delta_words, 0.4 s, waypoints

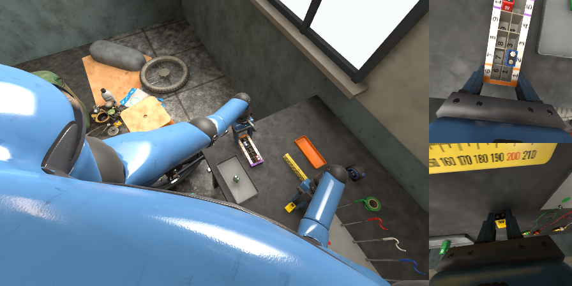R 352 866 130, -39 87 -31, 61 -1 -79, 25. L 146 863 444, 14 94 -32, -92 0 -40, 64. Base. Camera 886, 0 90 44, 100 0 0

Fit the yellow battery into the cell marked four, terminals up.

R right 4 up 52 away 3 tipaway 10 tipright 13 close 25 L right 0 close 2 B500500500
